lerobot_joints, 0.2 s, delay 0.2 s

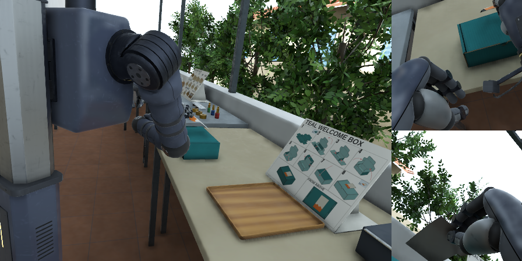R joints 36 -6 -71 69 -79 -104 79, 576 -15 964, 71 -65 -28, 29 -9 95, 0, tips 15 43 124, 20 54 125, 4 52 126, -12 46 121, -27 49 109. L joints 74 70 -80 109 97 -47 9, 498 234 970, -17 -29 -94, -86 50 0, 10, tips 15 -35 125, 21 -59 125, 4 -59 125, -12 -60 122, -27 -62 109. Torso joints 705. Base. Camera -394 -628 1234, 83 49 -28, 53 -84 11
{"right_j1.pos": 36.1, "right_j2.pos": -6.3, "right_j3.pos": -71.1, "right_j4.pos": 69.0, "right_j5.pos": -78.9, "right_j6.pos": -104.2, "right_j7.pos": 78.8, "right_grip.pos": 0, "right_thumb_x.pos": 15.0, "right_thumb_y.pos": 42.8, "right_thumb_z.pos": 124.2, "right_index_x.pos": 20.4, "right_index_y.pos": 54.1, "right_index_z.pos": 124.9, "right_middle_x.pos": 4.1, "right_middle_y.pos": 52.0, "right_middle_z.pos": 125.8, "right_ring_x.pos": -12.3, "right_ring_y.pos": 46.2, "right_ring_z.pos": 121.4, "right_little_x.pos": -27.5, "right_little_y.pos": 49.4, "right_little_z.pos": 109.0, "left_j1.pos": 73.6, "left_j2.pos": 70.5, "left_j3.pos": -80.5, "left_j4.pos": 109.0, "left_j5.pos": 97.1, "left_j6.pos": -47.3, "left_j7.pos": 8.7, "left_grip.pos": 10, "left_thumb_x.pos": 14.5, "left_thumb_y.pos": -34.6, "left_thumb_z.pos": 124.5, "left_index_x.pos": 20.8, "left_index_y.pos": -59.5, "left_index_z.pos": 125.5, "left_middle_x.pos": 4.0, "left_middle_y.pos": -59.4, "left_middle_z.pos": 125.4, "left_ring_x.pos": -12.2, "left_ring_y.pos": -60.3, "left_ring_z.pos": 122.0, "left_little_x.pos": -27.4, "left_little_y.pos": -61.5, "left_little_z.pos": 109.5, "t1.pos": 705.5, "forward.pos": 0.0, "left.pos": 0.0, "turn_left.pos": 0.0}

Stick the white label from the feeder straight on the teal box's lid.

{"right_j1.pos": 38.1, "right_j2.pos": -6.4, "right_j3.pos": -76.1, "right_j4.pos": 64.4, "right_j5.pos": -73.1, "right_j6.pos": -106.4, "right_j7.pos": 81.5, "right_grip.pos": 0, "right_thumb_x.pos": 14.0, "right_thumb_y.pos": 55.9, "right_thumb_z.pos": 119.2, "right_index_x.pos": 20.0, "right_index_y.pos": 44.2, "right_index_z.pos": 120.9, "right_middle_x.pos": 4.3, "right_middle_y.pos": 46.3, "right_middle_z.pos": 123.0, "right_ring_x.pos": -12.3, "right_ring_y.pos": 46.1, "right_ring_z.pos": 121.3, "right_little_x.pos": -27.4, "right_little_y.pos": 49.4, "right_little_z.pos": 109.0, "left_j1.pos": 79.5, "left_j2.pos": 52.1, "left_j3.pos": -80.6, "left_j4.pos": 91.3, "left_j5.pos": 94.9, "left_j6.pos": -55.3, "left_j7.pos": 10.3, "left_grip.pos": 10, "left_thumb_x.pos": 14.5, "left_thumb_y.pos": -34.4, "left_thumb_z.pos": 124.5, "left_index_x.pos": 21.3, "left_index_y.pos": -59.7, "left_index_z.pos": 125.9, "left_middle_x.pos": 4.1, "left_middle_y.pos": -59.2, "left_middle_z.pos": 125.6, "left_ring_x.pos": -12.3, "left_ring_y.pos": -60.2, "left_ring_z.pos": 122.1, "left_little_x.pos": -27.5, "left_little_y.pos": -61.5, "left_little_z.pos": 109.5, "t1.pos": 706.6, "forward.pos": -0.1, "left.pos": 0.0, "turn_left.pos": 0.0}
